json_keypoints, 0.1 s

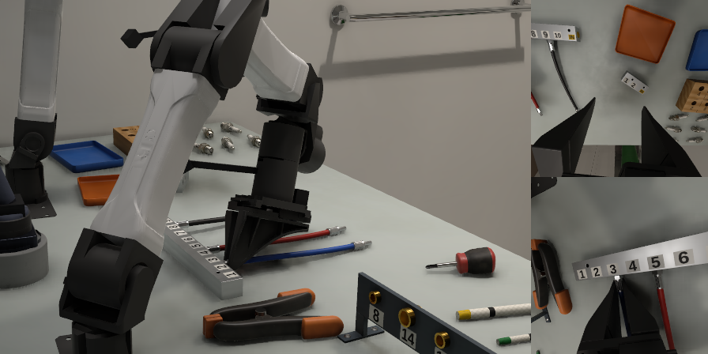R 275 -97 818, -28 -29 -91, -9 96 -27, 10. L 312 242 955, 0 2 -100, 4 100 2, 75. Camera -97 -1124 1278, 36 88 -30, 93 -37 2
{"right": {"points": [309.3, -61.9, 927.9, 276.7, -111.0, 822.3, 273.8, -82.2, 814.1]}, "left": {"points": [311.7, 240.2, 1075.3, 313.2, 289.5, 956.0, 309.8, 194.6, 954.6]}}

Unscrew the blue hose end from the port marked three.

{"right": {"points": [313.1, -87.8, 931.8, 276.5, -107.4, 818.7, 274.5, -87.3, 817.7]}, "left": {"points": [311.8, 240.2, 1075.3, 313.3, 289.5, 956.0, 309.9, 194.6, 954.6]}}
